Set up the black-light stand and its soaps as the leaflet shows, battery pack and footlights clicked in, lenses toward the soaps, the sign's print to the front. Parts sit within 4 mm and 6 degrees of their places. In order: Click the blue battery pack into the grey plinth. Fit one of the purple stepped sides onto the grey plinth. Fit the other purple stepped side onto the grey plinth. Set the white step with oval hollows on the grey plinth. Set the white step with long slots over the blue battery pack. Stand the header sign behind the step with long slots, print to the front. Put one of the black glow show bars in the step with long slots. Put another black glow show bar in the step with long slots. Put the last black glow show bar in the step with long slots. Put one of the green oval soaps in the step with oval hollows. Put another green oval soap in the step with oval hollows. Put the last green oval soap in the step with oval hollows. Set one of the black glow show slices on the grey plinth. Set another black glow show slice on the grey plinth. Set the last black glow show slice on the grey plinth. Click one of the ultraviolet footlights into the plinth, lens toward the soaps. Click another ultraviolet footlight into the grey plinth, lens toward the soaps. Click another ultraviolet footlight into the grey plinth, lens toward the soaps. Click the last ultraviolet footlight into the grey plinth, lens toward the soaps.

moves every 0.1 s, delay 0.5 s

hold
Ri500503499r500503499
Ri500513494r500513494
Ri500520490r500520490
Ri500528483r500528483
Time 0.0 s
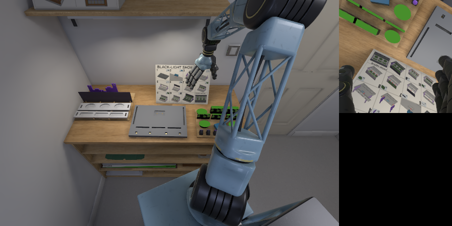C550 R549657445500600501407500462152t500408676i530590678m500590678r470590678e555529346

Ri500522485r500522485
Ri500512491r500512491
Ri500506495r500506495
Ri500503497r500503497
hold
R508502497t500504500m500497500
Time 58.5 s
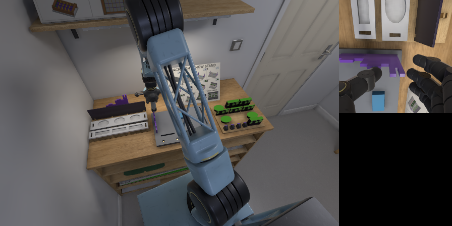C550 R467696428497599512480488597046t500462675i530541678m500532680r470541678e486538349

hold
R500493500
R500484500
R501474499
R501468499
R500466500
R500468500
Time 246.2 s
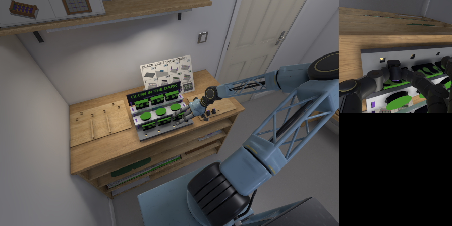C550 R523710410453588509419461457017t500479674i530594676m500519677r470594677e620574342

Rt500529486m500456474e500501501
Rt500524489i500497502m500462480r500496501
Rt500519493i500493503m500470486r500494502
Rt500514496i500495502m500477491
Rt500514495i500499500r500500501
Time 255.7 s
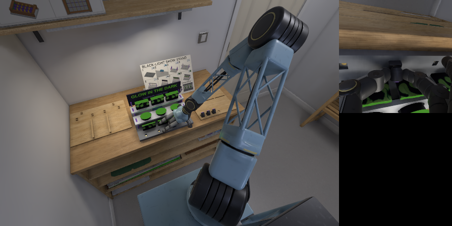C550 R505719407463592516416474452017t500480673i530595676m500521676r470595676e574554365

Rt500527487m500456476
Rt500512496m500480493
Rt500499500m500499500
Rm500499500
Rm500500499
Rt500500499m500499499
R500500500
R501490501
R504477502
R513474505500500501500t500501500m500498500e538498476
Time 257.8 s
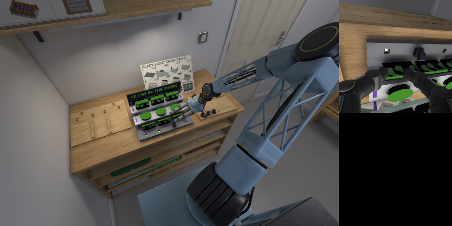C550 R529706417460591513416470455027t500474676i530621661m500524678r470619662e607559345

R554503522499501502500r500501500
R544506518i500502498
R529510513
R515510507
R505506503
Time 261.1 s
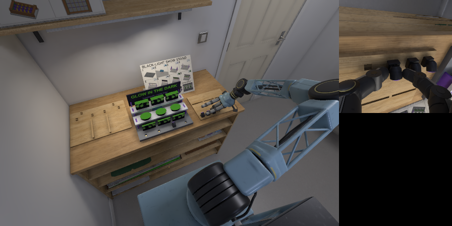C550 R582721438454588509418462458024t500476676i530621660m500522678r470625657e633595338

Ri500493505m500453470r500492506
R499498499i500493504m500452470r500492505
R499486498i500494504r500492505
R498473495i500495503
R493469479t500535482i500494503r500494503
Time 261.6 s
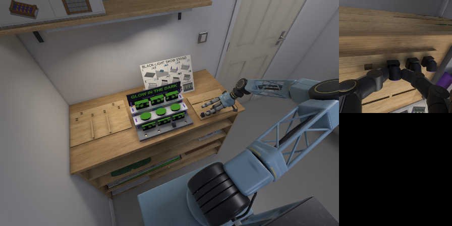C550 R582721438454589509418462458017t500477675i530616665m500518676r470617664e633595338

R486473464i500497502r500494503
R471484460500499501500i500497502r500494503e501475478
R456496464499497501500i500497501r500495502e496482491
R446502474i500499500r500495502e488485507
R440502483i500499500r500496502
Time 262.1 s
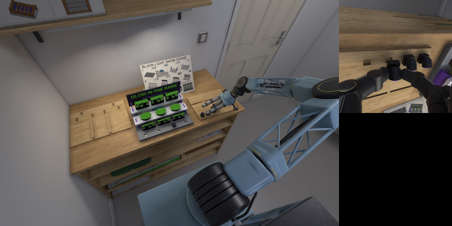C550 R582715437454588509418462458017t500478675i530606671m500518676r470606671e632591336

R438502489i500497501
R438503492
R442505494i500496502
R449507494
R465511496
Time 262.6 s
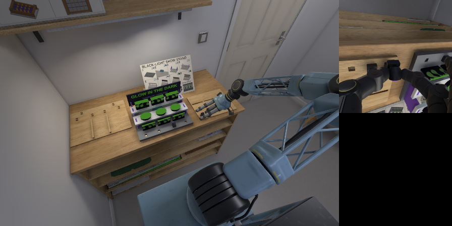C550 R563708420454588508419462456017t500478675i530600674m500518676r470597675e630577329

R480514497
R492510499
hold
hold
hold
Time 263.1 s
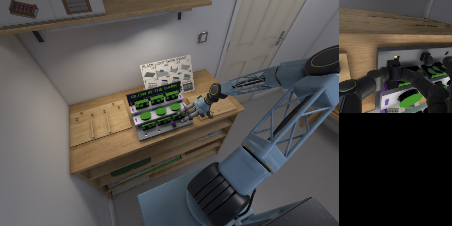C550 R532711416454588508419461456017t500478675i530596676m500518676r470595676e616570345

hold
hold
hold
R501500500
hold
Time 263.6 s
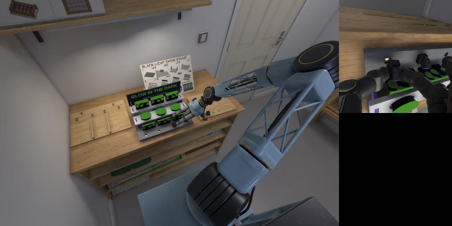C550 R526715415454588508419461456017t500478675i530596676m500518676r470595676e612571349

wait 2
R501501501
R502502501
R502504501
R501505501
R500505500
R500505500
R499506499
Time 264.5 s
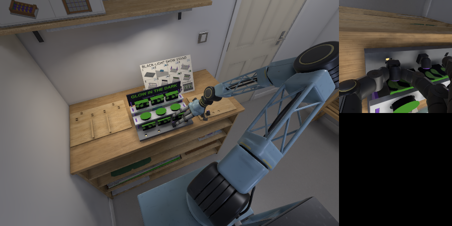C550 R527715415454588508419461456017t500478675i530596676m500518676r470595676e613571349

R498508500
R498509499
R497511499
R496512499
R496513499
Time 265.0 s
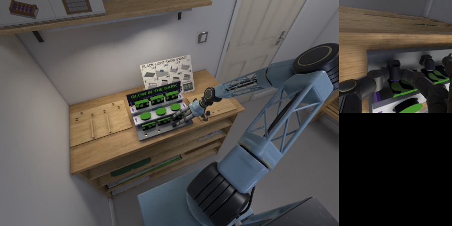C550 R527717416453588508419461456017t500478675i530596676m500518676r470595676e613573350

R496515498
R495516499
R495517499t500531485i500499500m500449470
R500501501500500500500
R499500501
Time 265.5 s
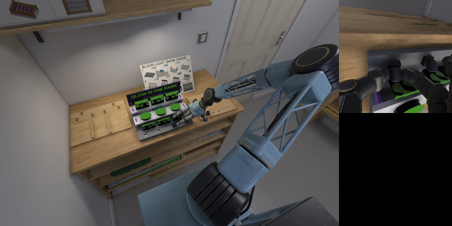C550 R527719416453588508419461456017t500479674i530596676m500519676r470595676e613574352

hold
hold
hold
R500503501
R500500500500500500500t500531484m500449469
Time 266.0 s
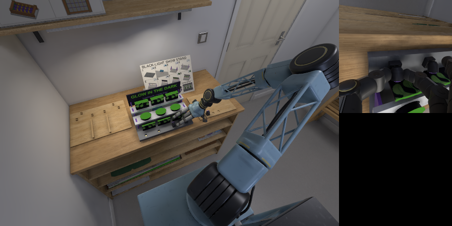C550 R527719416454588509419462455017t500481673i530595676m500521677r470595676e612573352

hold
hold
hold
R500500500
hold
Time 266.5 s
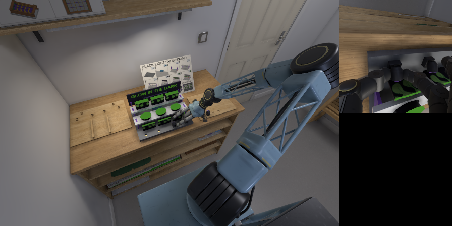C550 R527719416454588509419462456017t500481673i530595676m500521677r470595676e612573352

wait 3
Rt500517493m500472488
Rt500499500m500499500
Rm500500501
Rm500500499
Rt500499500m500499500
Rm500500499
hold
Rm500499499
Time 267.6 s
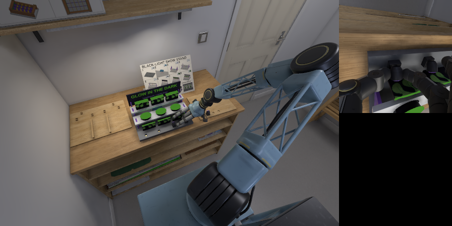C550 R527719416454588509419462455020t500479674i530595676m500522678r470595676e612573351

hold
Rm500498500
R501496501
R504487503
R515482508
R531482514
R543485518499501501500t500498501i500515492m500501500r500514492
R548488521499503501500t500496501i500517491r500520488
R549491522i500517490m500502501r500520487
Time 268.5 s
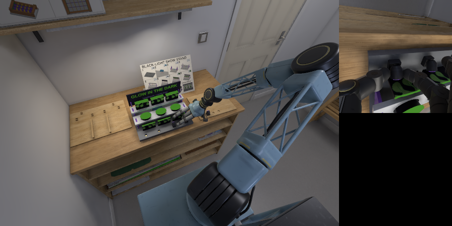C550 R528717416454588509419462456022t500478674i530595676m500524677r470595676e612573351

R550492522t500496501i500516489r500515490
R548493521500501500500i500513490r500510492
R543497518i500509492m500501500r500508494
R533502514i500505496
R520509509
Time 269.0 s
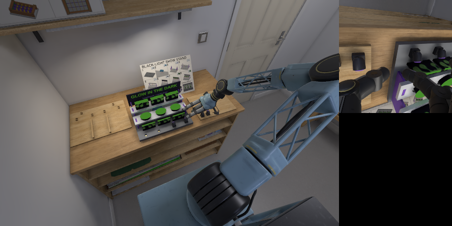C550 R547709424454588509418461458024t500476675i530608669m500523677r470609668e621574340

R510510504
R503506501
R500501500
hold
hold
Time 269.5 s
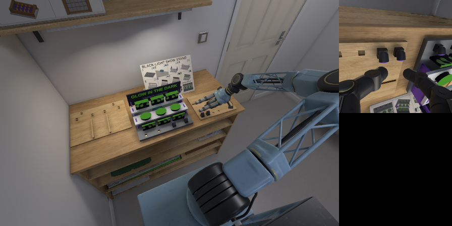C550 R570708434453588509418461459029t500473675i530624657m500525678r470625657e629582335

R498511500
R496522499501500500500
R497526500
R499523500
R500514499
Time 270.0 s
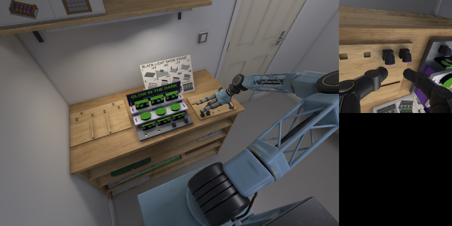C550 R571710434454588509418461459029t500473675i530625657m500525678r470625657e630584335

R500504500
hold
hold
Rt500501500m500498500
Rt500504500m500495500
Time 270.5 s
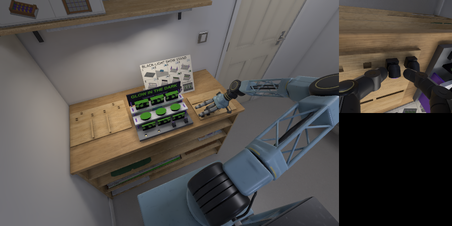C550 R570721434454588510418461458029t500473675i530625657m500525678r470625657e631590338

hold
Rt500504500m500495500
Rt500505498m500490496
Rt500519492i500497503m500470486r500497503
Rt500531485i500493506m500454473r500493506
Rt500535482i500492506m500452469r500491508
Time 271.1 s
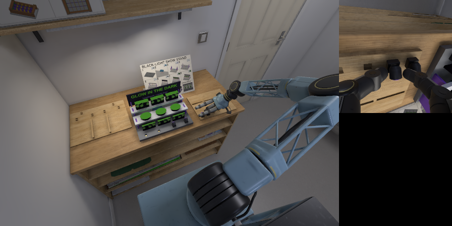C550 R571721434454588510418462458026t500474675i530625657m500523678r470625657e631591339

Rt500535482i500492506r500492506
Ri500492506m500453470r500492506
Ri500492505r500494505
Ri500492505
R499498500i500492505r500499500
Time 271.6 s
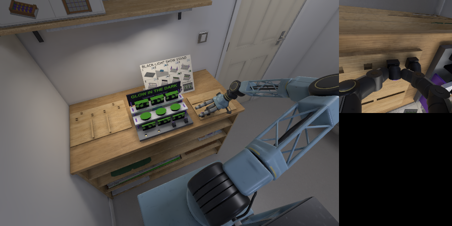C550 R571721434454588510418462458018t500477675i530622660m500518676r470622660e631591339

R499485500i500492505r500498501
R496470498i500492505r500495503
R484458493i500493503r500494503
R470456487
R455469482i500497501r500496502
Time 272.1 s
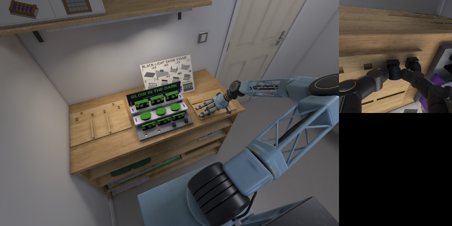C550 R571721434454588510418462458017t500477675i530608669m500518676r470608670e631591339

R444486477i500497501r500495502
R439498475499498501500e482483511
R439501474499497502500
R439502474r500497501
R439502474
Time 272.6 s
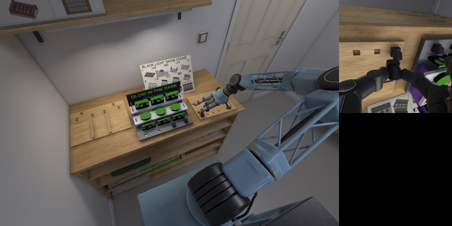C550 R564705432454588510417462458017t500477675i530597675m500518676r470602673e627578335

R438502474
R439502474
R441502475500499500500
R442502475
R446502477
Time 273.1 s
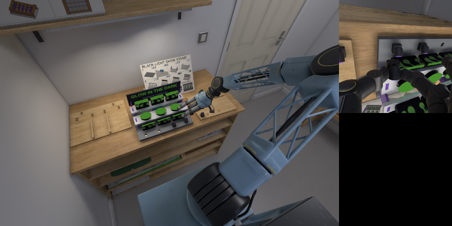C550 R531702419453588509419461457017t500477675i530595676m500518676r470596675e615566341

R451502479
R454501480
R456501481
R457502482
R460505483
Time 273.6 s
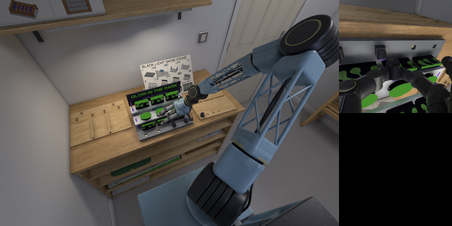C550 R499703405453588509419461456017t500477675i530595676m500518676r470595676e592555355

R463510484
R466513485
R474517489
R486522494
R495518497
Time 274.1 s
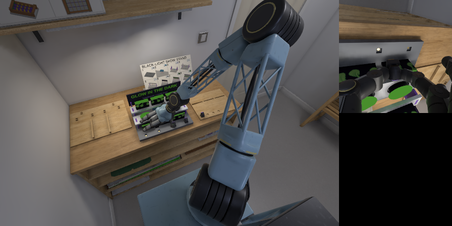C550 R473704395453588509419461456017t500477675i530595676m500518676r470595676e564547364

R499508499
Rm500453471
hold
hold
R499500500500500499500
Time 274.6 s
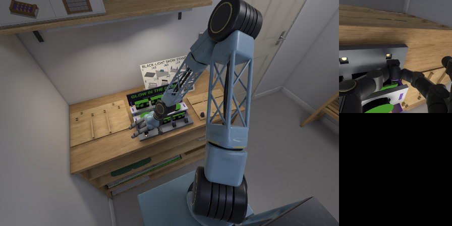C550 R457713389452588508419460456017t500477675i530595676m500518676r470595676e542549371

R499500500501500497500
R498501500502500497500
R497501499502499497500
R499501500502499497500
R500500500
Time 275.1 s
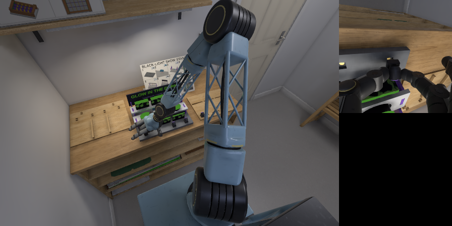C550 R457715388452588508419460456017t500477675i530595676m500518676r470595676e540550372

hold
hold
hold
hold
R500501500
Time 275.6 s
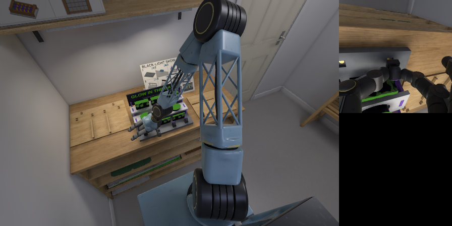C550 R456715388457589511418466454017t500477675i530595676m500518676r470595676e530547370

R501503500
R500505499t500535481m500453472
R500505500
R500505500e501505505
R500506500
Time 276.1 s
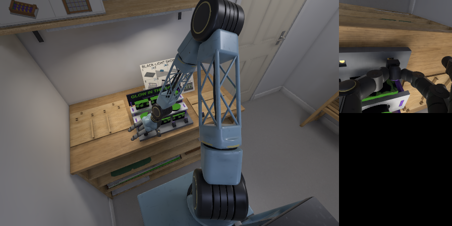C550 R456715388457590511418466454017t500477675i530595676m500518676r470595676e529547370

R499508500
R498510500
R498510500t500533484m500451469
R498512500
R497511500
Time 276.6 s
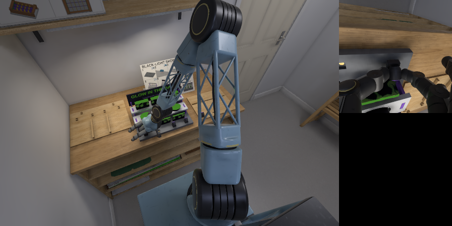C550 R456717389457590511418466454017t500478674i530595676m500518677r470595676e529548371

R497513500
R497516500
R499501501500500500500
hold
hold
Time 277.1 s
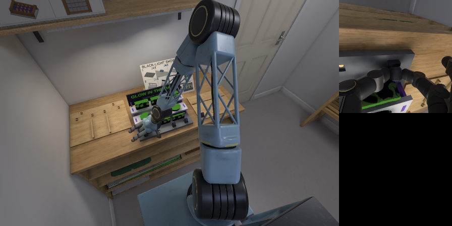C550 R456719389457590511418466454017t500479674i530595676m500520676r470595676e528550373

hold
hold
hold
R500500500
hold
